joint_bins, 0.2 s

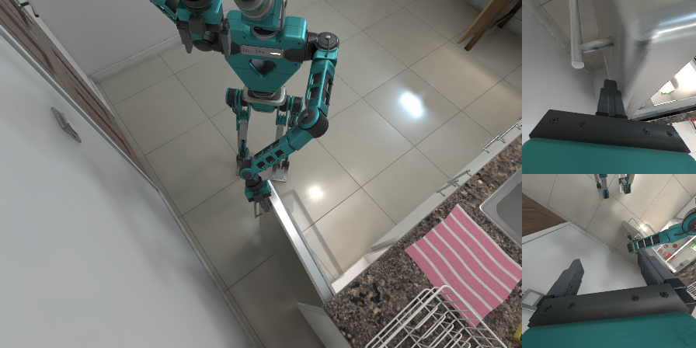R joints 158 20 -111 72 -31 115 -126, 329 -112 1389, 0 0 -100, 0 100 0, 94. L joints 85 1 -126 65 -114 72 -86, 572 94 821, 41 42 -81, -33 90 30, 0. Torso joints 222. Camera 899 117 1919, -40 -6 -92, -15 99 1

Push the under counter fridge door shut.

128 129 128 130 128 127 129 255 133 148 125 164 113 132 149 0 129
